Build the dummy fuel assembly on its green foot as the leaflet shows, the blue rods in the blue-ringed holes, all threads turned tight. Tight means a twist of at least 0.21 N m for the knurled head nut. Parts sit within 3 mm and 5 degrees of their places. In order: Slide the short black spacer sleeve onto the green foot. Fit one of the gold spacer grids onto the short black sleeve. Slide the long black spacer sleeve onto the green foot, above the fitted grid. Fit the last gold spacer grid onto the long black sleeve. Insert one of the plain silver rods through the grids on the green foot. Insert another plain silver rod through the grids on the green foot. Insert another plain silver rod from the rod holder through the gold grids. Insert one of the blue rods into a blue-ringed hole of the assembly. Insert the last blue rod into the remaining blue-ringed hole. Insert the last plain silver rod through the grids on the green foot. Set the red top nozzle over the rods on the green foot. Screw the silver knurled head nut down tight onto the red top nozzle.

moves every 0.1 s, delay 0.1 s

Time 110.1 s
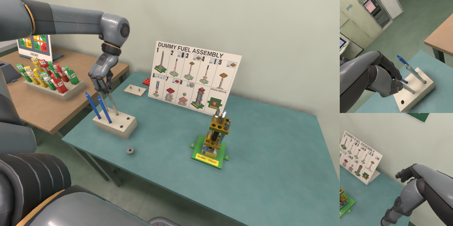C548 R600532312475597506522500598096t517487622i529606623m506607625r482607621e605507197 L435587367499600501554500584002t517465623i524446624m506445625r487460564e411517314 E522547

L504464496500499500500e501487493
L510463495500495500500t501489496i500505498m500508496r500500497e510478494
L520465492500490500500t501487496i500506498m500509496e517473494
L529471487499486501500t500486495m500509495r500499497e518477496
L535478484499483500500e514485499
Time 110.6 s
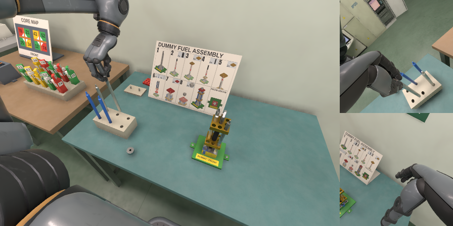C548 R600532312475597506522500598096t517487622i529606623m506607625r482607621e605507197 L442569363499600501546499589001t517464623i524446624m506445625r487460560e416506311 E522547

L537482484499481500500r500499498
L537483484499480500500e504499502
L538483483499481499500e498506504
L538483483499481499500r500499499e496509505
L537483483499481499500e499505503
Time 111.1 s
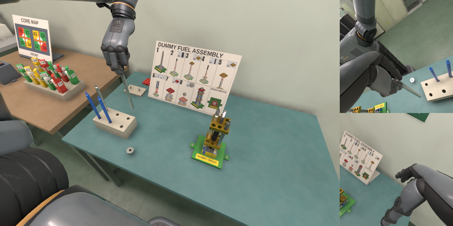C548 R600532312475597506522500598096t517487622i529606623m506607625r482607621e605507197 L462559354498600499513501599001t517464623i524446624m506445625r487458557e418506312 E522547

L538483483499481499500e500504502
L539482483500481499500
L538482483500480499500
L537482483499480499500
L538482483499480499500
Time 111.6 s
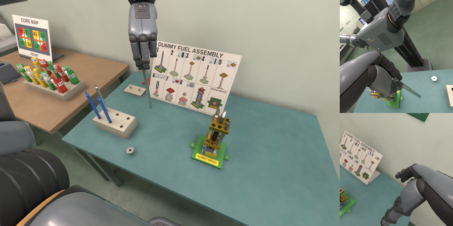C548 R600532312475597506522500598096t517487622i529606623m506607625r482607621e605507197 L482549345499600498477501597001t517464623i524446624m506445625r486458557e419504312 E522547

L538483483499481499500
L538483483500481499500
L538482483500481499500
L538482483500481499500
L538483483500481498500
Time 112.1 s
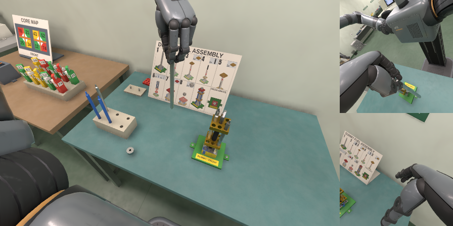C548 R600532312475597506522500598096t517487622i529606623m506607625r482607621e605507197 L503540336500600497445503583001t517464623i524446624m506445625r486458557e423500310 E522547

L538483483500481498500
L538482483500480499500
L538482483500480499500t500487496m500510495
L538482483500481499500
L537483483500481499500
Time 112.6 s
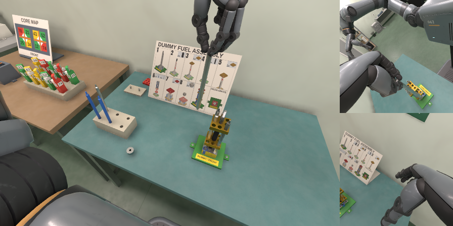C548 R600532312475597506522500598096t517487622i529606623m506607625r482607621e605507197 L523530327501600497419503559001t517464623i524446624m506445625r486458557e428494307 E522547

L533490486500483499500
L526498489500487498500
L514502494500493499500
L504501498
Lt499490497i500504498m500509496
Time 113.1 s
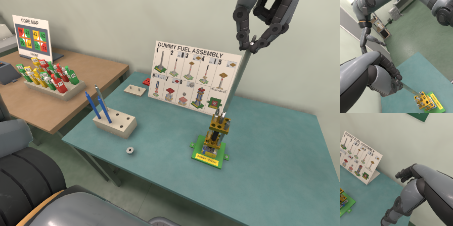C548 R600532312475597506522500598096t517487622i529606623m506607625r482607621e605507197 L536527321503600497408504539001t517464623i524446624m506445625r486458557e432490305 E522547

L499500500500500499500t499492497i500503498m500508496
L500500500
Li500503499
L501501500499500500500m500507496
L501504501498500500500
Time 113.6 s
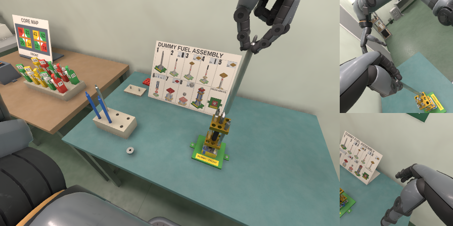C548 R600532312475597506522500598096t517487622i529606623m506607625r482607621e605507197 L536527321503600496408505539002t517465623i524446624m506445625r486458557e432491306 E522547

L501515501
L501526500
L500530500
L499529500
L499521500e498503502
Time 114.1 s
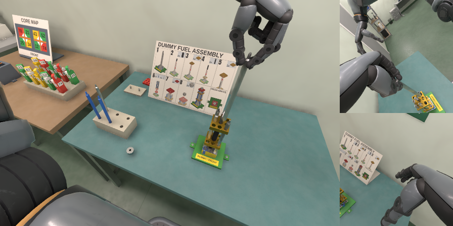C548 R600532312475597506522500598096t517487622i529606623m506607625r482607621e605507197 L537538321503600495408505539002t517465623i524446624m506445625r486458557e431494308 E522547

L500512500
L500507499
L500506499
L500504500
hold
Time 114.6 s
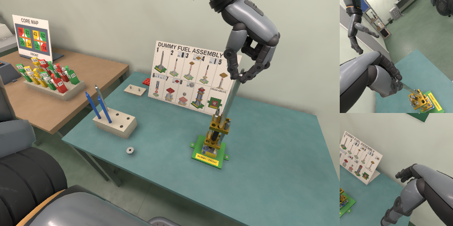C548 R600532312475597506522500598096t517487622i529606623m506607625r482607621e605507197 L537544321503600495408505539002t517465623i524446624m506445625r486458557e431494309 E522547

hold
hold
L500504499
L501511499501500501500
L501524500
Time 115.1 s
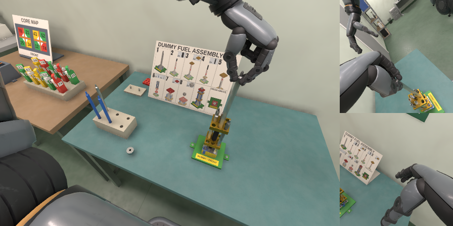C548 R600532312475597506522500598096t517487622i529606623m506607625r482607621e605507197 L537547321503600495408504539002t517465623i524446624m506445625r486458557e431494309 E522547

L500536500
L499542500
L500541501
L500536500t500490497m500509495
L500531499t500488496i500504498
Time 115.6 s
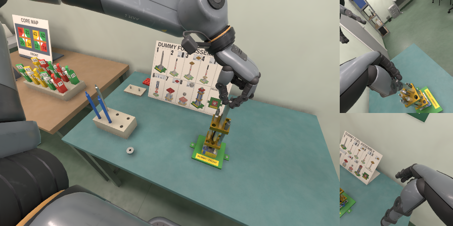C548 R600532312475597506522500598096t517487622i529606623m506607625r482607621e605507197 L537567321502600495408504539002t517465623i524446624m506445625r486458557e432500315 E522547

L500530499t500490498i500504499e504506507
L500530500t500492498i500503499m500508496
L499524500
L499516500
L500508500
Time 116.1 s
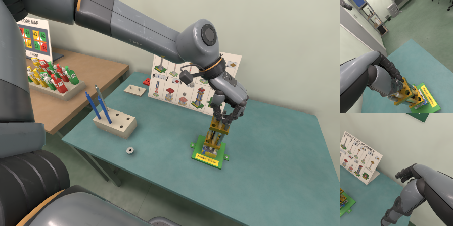C548 R600532312475597506522500598096t517487622i529606623m506607625r482607621e605507197 L537581321502600496408504539002t517465623i524446624m506445625r486458557e434504318 E522547

L500502499t499491497
Lt500489497
Lt500488496i500504499m500509496
Lt500490497i500503499m500507497
Lt500497499i500501500m500502499
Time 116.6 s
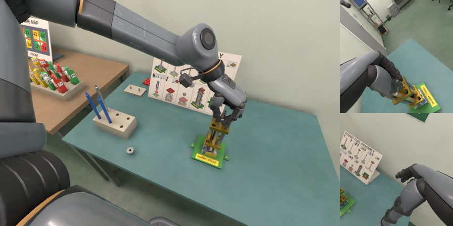C548 R600532312475597506522500598096t517487622i529606623m506607625r482607621e605507197 L537582321503600496408504538002t517464623i524446624m506446625r486458557e434504318 E522547

L500499499t500501500i500499500m500499500
Lt500502500
L500497499t500502500i500498500m500498500
L500487499t500502500i500497500m500497500
L498475499t500505500i501492500m500491500r500501502
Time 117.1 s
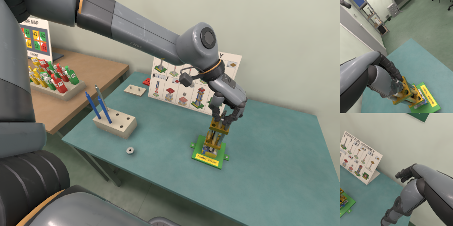C548 R600532312475597506522500598096t517487622i529606623m506607625r482607621e605507197 L537579321502600496408504539007t517468624i524444624m506443625r486458557e434503318 E522547

L486471495500504500500t500510500i501487500m500486500r500501505
L471473490500508500500t500508500i501488500r500501505
L458479490501511500500r500501506
L451485493501513500500t500501500m500498500r500501505
L448492500500514501500r500501504e462519489
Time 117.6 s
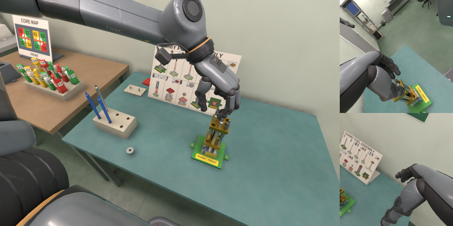C548 R600532312475597506522500598096t517487622i529606623m506607625r482607621e605507197 L521567317503600497415504552030t517477624i526430624m506430625r487460564e418504311 E522547

L448497509500514501500e467521490
L449502516500514501500r500500501
L450504519500514501500r500500501
L450505521500513502500
L450505522500513502500
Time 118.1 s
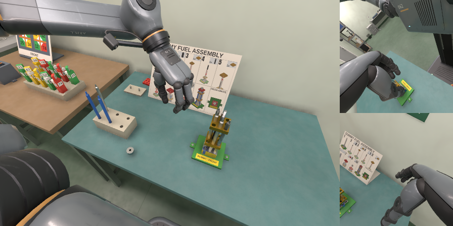C548 R600532312475597506522500598096t517487622i529606623m506607625r482607621e605507197 L496567324502600497428504570030t517476624i526430624m506430625r487460566e405512306 E522547

L451505523501513501500
L452506523501513501500
L451506523500513502500
L451506523500513502500
L451506523501513501500
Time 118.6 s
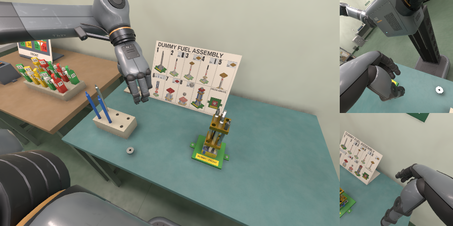C548 R600532312475597506522500598096t517487622i529606623m506607625r482607621e605507197 L470569336500600497447502585030t517476624i526430624m506430625r487460567e398518302 E522547

L451505523501513501500
L451505523501513501500
L451506523500513501500
L452507522500513501500
L455510521501512502500
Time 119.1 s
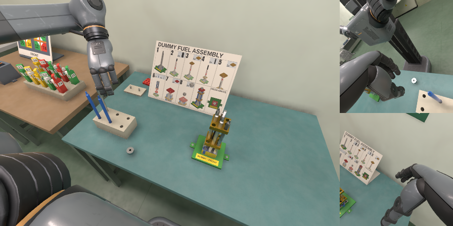C548 R600532312475597506522500598096t517487622i529606623m506607625r482607621e605507197 L442573349500600498471501596030t517476624i526430624m506430625r487460567e395522301 E522547

L467519515501508502500e502500503
L481526508500505501500e502500503
L492519504
hold
L500501500
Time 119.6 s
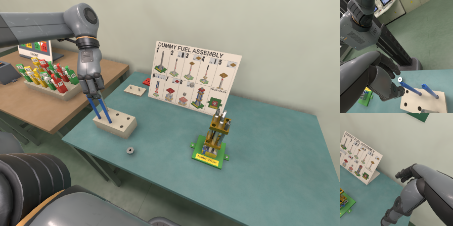C548 R600532312475597506522500598096t517487622i529606623m506607625r482607621e605507197 L432581353499600499479501598030t517476624i526430624m506430625r487460567e396522302 E522547

hold
L499501500t500497500i500502500m500503500
L499507500t500495500i500504500m500506500
L499514500t500495500
L499516500t500496500i500504500m500506500
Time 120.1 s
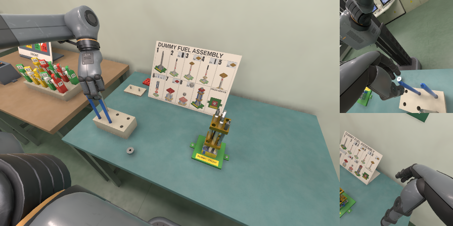C548 R600532312475597506522500598096t517487622i529606623m506607625r482607621e605507197 L431584353498600499479501598022t517472624i525433624m506435625r487460567e396523303 E522547

L499515500501500500500t500496500i500504500m500506500
L499511499t500496500i500504500m500506500
L500506499t500496500i500504500m500506499
Lt500496500i500504500m500506499
L500501500t500496500i500504500m500505500
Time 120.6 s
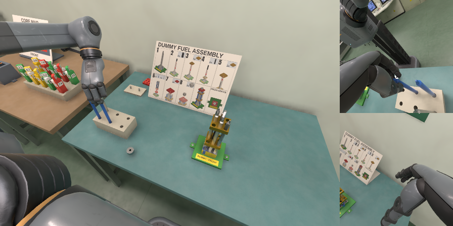C548 R600532312475597506522500598096t517487622i529606623m506607625r482607621e605507197 L431589353498600500479500598009t517467624i525439624m506443624r487460567e396523303 E522547

Lt500495500i500504500m500505500
Lt500495500i500504500m500504500
Lt500497499i500501500m500501499
Lt501491497i500504499m500502498r500500498
Lt502486494i499507497m500505496r500500497
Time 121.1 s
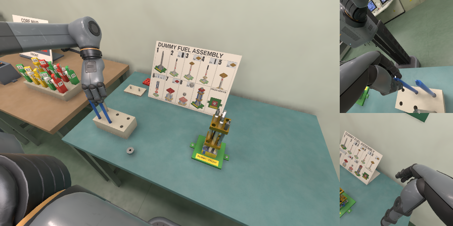C548 R600532312475597506522500598096t517487622i529606623m506607625r482607621e605507197 L431589353498600500479500598003t517464624i525441625m506447624r487460567e396523303 E522547

L500498500t502485495
L499488501t502486495i499510496m500505498r500500497
L498477503i499511496m500503500r500500497
L498468502m500502500r500500497
L501463500500499501500m500501500r500500497
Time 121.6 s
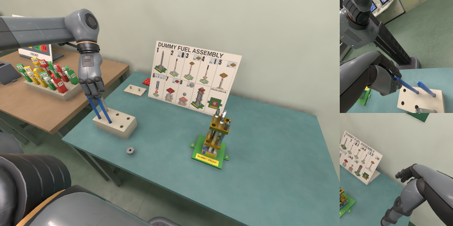C548 R600532312475597506522500598096t517487622i529606623m506607625r482607621e605507197 L430583354498600500479500598000t516461623i525440625m506451622r487460562e396523302 E522547

L511463497500495501500
L523467494500490500500i499512496r500499497
L532473491499485499500
L536478490499482499500
L538481489499481499500r500499499
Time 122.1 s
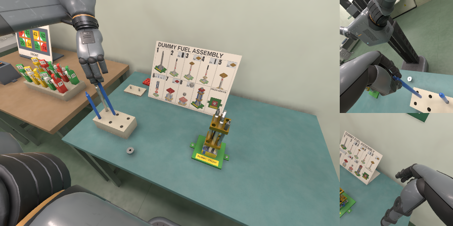C548 R600532312475597506522500598096t517487622i529606623m506607625r482607621e605507197 L443565350498600499459500591000t516461623i525441625m506451623r487459558e396521301 E522547

L538482489500482499500
L539481489500482499500
L539480489500481499500m500500501r500499499
L539481489500481499500
L539481489500481499500
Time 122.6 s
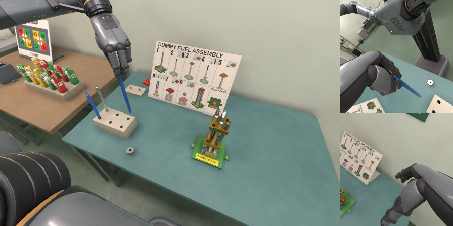C548 R600532312475597506522500598096t517487622i529606623m506607625r482607621e605507197 L464554345499600499431500572000t516461623i525441625m506451623r486457557e396519300 E522547

L539481490500481498500
L539481490500481498500
L539481489500482499500e505491500
L539481489500482499500e506489500
L539481489500481499500
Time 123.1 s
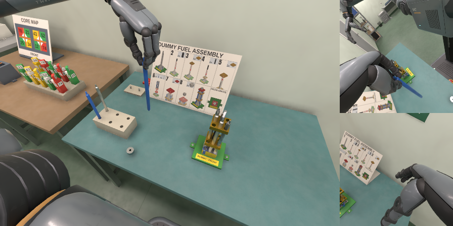C548 R600532312475597506522500598096t517487622i529606623m506607625r482607621e605507197 L485544339501600498411501545000t516461623i525441625m506451623r486457556e399515301 E522547

L539482489500481499500
L538482490500482498500t504487496
L539481490500482498500
L539481490500481499500
L539481489500481499500e517479501
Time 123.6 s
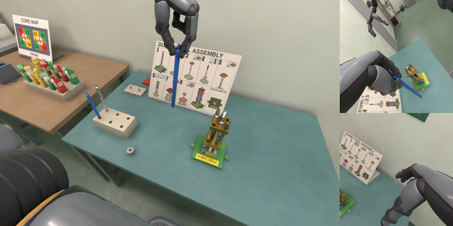C548 R600532312475597506522500598096t517487622i529606623m506607625r482607621e605507197 L506534333502600498401503512000t517461623i525440625m506451624r486457556e405508303 E522547

L538482489500481499500e519476498
L538483489500482499500e522475497
L539485489500482499500t503487495i499513495
L539487489501482499500
L537492489500484499500e528467482
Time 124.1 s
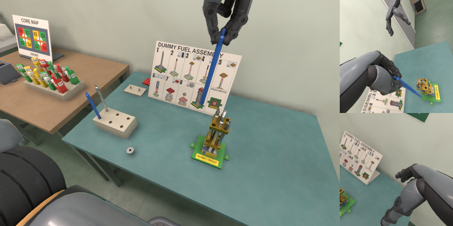C548 R600532312475597506522500598096t517487622i529606623m506607625r482607621e605507197 L527525327504600499403503478000t517461623i525440625m506451624r486457556e418495302 E522547

L533497489500486499500e531457463
L530499491500486499500e534456452
L527505493500487499500e535465455
L521510498500491499500e529479470
L511508501
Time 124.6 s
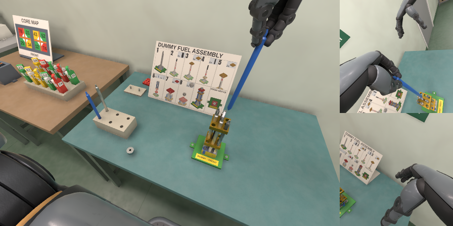C547 R600532312475597506522500598096t517487622i529606623m506607625r482607621e605507198 L542526324504600500410504456000t517461623i525440625m506451624r486457556e435476283 E522547

L502502502500499499500
L498500501i499513495m500499500
hold
hold
Lt503490496i499512495m500498501
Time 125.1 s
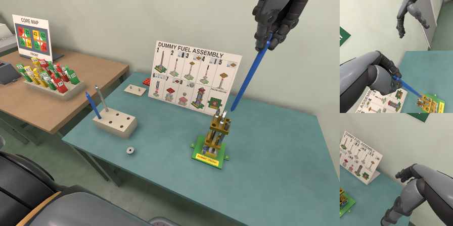C548 R600532312475597506522500598096t517487622i529606623m506607625r482607621e605507198 L543527324505600500411504455000t517461623i525440625m506451623r486457556e436476282 E522547

Lt503492497i499511496m500497501
hold
Lm500498501
Li499510497
hold
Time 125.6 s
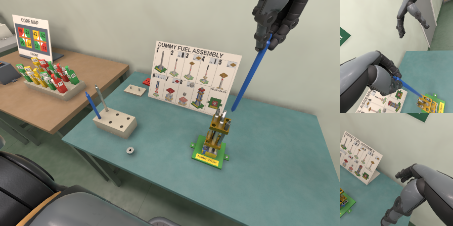C548 R600532312475597506522500598096t517487622i529606623m506607625r482607621e605507197 L543527324505600500411504455000t517462623i525441625m506449624r486457556e436476282 E522547

hold
L499500500500504499500e495505509
L498501500501508498500e489510519
L497502501501510497500e486514524
L497504502500509497500e487515524
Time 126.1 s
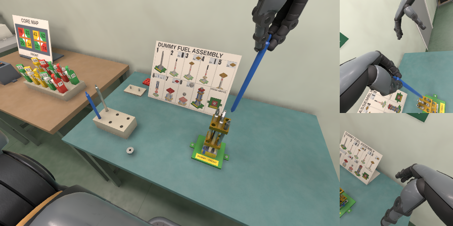C548 R600532312475597506522500598096t517487622i529606623m506607625r482607621e605507197 L543528324508600500407507464000t517462623i525441625m506449624r486457556e432479288 E522547

L498514501e490514522
L500525500500502499500e495511516
L500531499
L500529499
L500521500
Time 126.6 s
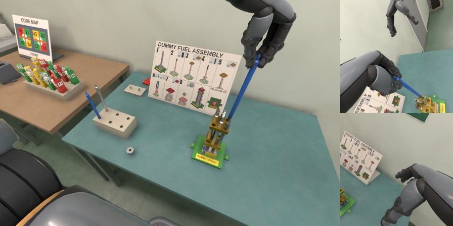C548 R600532312475597506522500598096t517487622i529606623m506607625r482607621e605507197 L542540324509600500405509469000t517462623i525441625m506449624r486457556e429484296 E522547

L500512500
L499508500
L499507500
hold
L500501500
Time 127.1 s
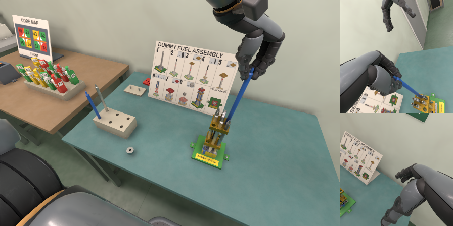C548 R600532312475597506522500598096t517487622i529606623m506607625r482607621e605507197 L542545324509600500405509469000t517462623i525441625m506449624r486457556e430485296 E522547

hold
hold
L500503499
L501509500
L500523500500499500500
L500536500500498500500
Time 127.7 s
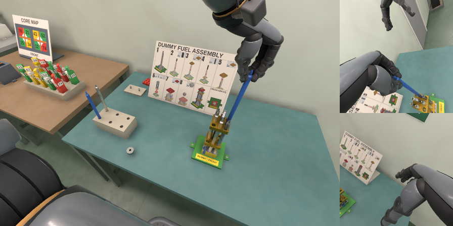C548 R600532312475597506522500598096t517487622i529606623m506607625r482607621e605507197 L542548324509600500405509469000t517462623i525441625m506449624r486457556e431485297 E522547

L500542500500497500500
L500541500
L499536500500498500500i499511496m500501500
L499530500t503490497
L500528500i499512496
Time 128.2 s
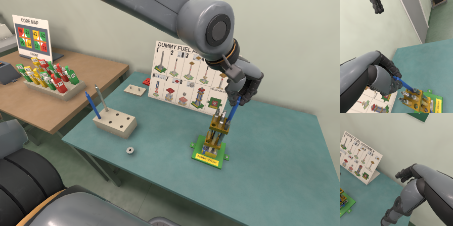C548 R600532312475597506522500598096t517487622i529606623m506607625r482607621e605507197 L542569324509600500407508465000t517462623i525441625m506450624r486457556e437485300 E522547

L500528499m500499500
L500523500500499500500
L500516500e510498500
L499508499t502492498i499509497m500499501e506498499
hold
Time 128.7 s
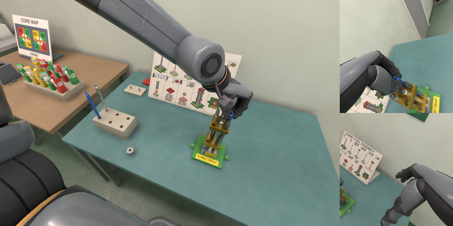C548 R600532312475597506522500598096t517487622i529606623m506607625r482607621e605507197 L542581324509600500407508464000t517462623i525441625m506449624r486457556e443485302 E522547

Li499509496
hold
Lt502493498i499507497
L500499500t501498500i500502500
L500498500t500501500i500500501
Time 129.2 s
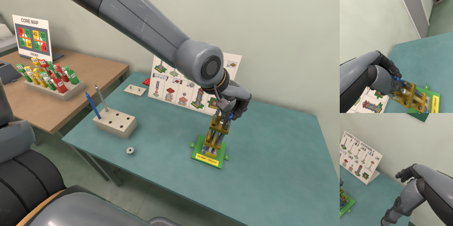C548 R600532312475597506522500598096t517487622i529606623m506607625r482607621e605507197 L542581324509600500407508464001t517462624i525440625m506449624r486457556e443485302 E522547

Lt500502500i500499500m500498500
L500497500t500502500i500499500m500497500
L500487500t500502500i500498500m500497500
L497475500501501500500t500505500i500495500m500493500r500501502e488494488
L484470504501506500500t500511500i501491499m500485500r500501505
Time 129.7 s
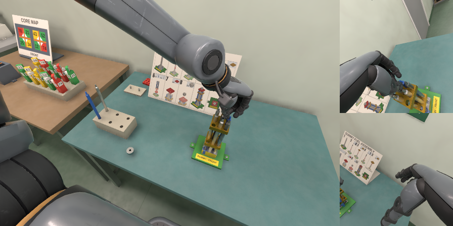C548 R600532312475597506522500598096t517487622i529606623m506607625r482607621e605507197 L542575324509600500407509464008t517466624i525437626m506445624r486458557e440484300 E522547

L468473508500511501500t500512500i501491499m500485500r500502506
L456480513500515501500t500508500i500495500r500502506e438535511
L449487515500518501500t500503500i500499500r500501505e437548512
L447493517500518501500r500500504e442553508
L447497516500518502500e453550501
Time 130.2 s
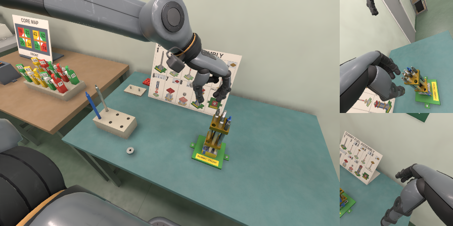C548 R600532312475597506522500598096t517487622i529606623m506607625r482607621e605507197 L520565330508600499401508491030t517477624i526430625m506430624r487460565e410503303 E522547

L447501515501518502500e463543495
L447503515501518502500e472533491
L446505516500518502500e479524490
L446505516500518502500
L447505516500518502500
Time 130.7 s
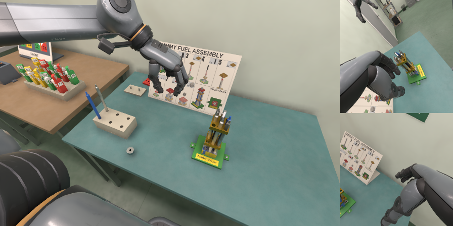C548 R600532312475597506522500598096t517487622i529606623m506607625r482607621e605507197 L491567338506600498403506524030t517477624i526430625m506430624r487460566e394520298 E522547

L447505515500518502500
L447505515500518502500
L448505515500518503500
L447505516501518503500
L448505516501518502500
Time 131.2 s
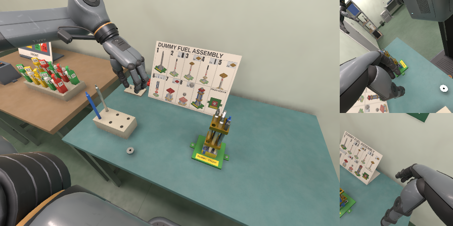C548 R600532312475597506522500598096t517487622i529606623m506607625r482607621e605507197 L462569346503600498416503554030t517477624i526430625m506430624r487460566e391524295 E522547

L447505515500518502500
L447506515500518503500
L447505515500518503500
L447505516500518502500
L449506515501518502500e507495508
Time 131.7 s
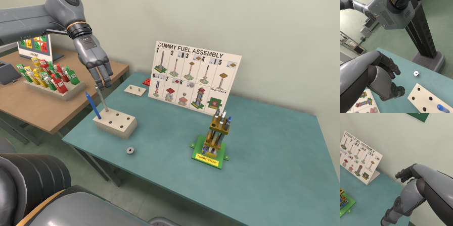C548 R600532312475597506522500598096t517487622i529606623m506607625r482607621e605507197 L437571353500600498435502576030t517477624i526430625m506430624r487460566e391524296 E522547

L452509514501517502500e507496509
L464517510501512502500
L479527506500507502500
L491520503500504502500
hold
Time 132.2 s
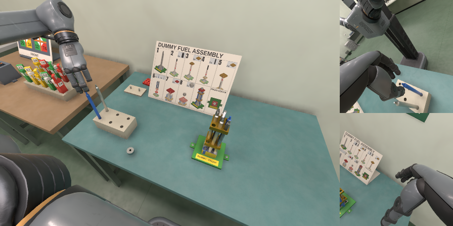C548 R600532312475597506522500598096t517487622i529606623m506607625r482607621e605507197 L418580359499600499454500589030t517477624i526430625m506430624r487460566e394524300 E522547

L500500500
hold
L500501500t500496500i500503500m500503500
L500508501t500494500i500505500m500505500
L500515501i500505500
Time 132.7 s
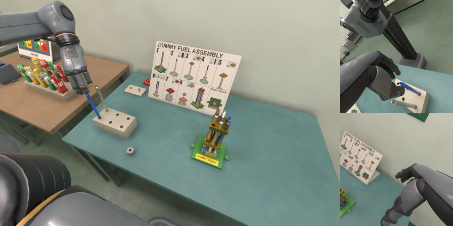C548 R600532312475597506522500598096t517487622i529606623m506607625r482607621e605507197 L417582359498600499454500589024t517474624i525432625m506433625r487460566e394525301 E522547

L500518500t500495500i500505500m500505500
L500516499t500495500i500505500m500505500
L500511499t500495500i500505500m500505500
L500507500t500495500i499505500m500505500
L500503500t500495500i499505500m500505500
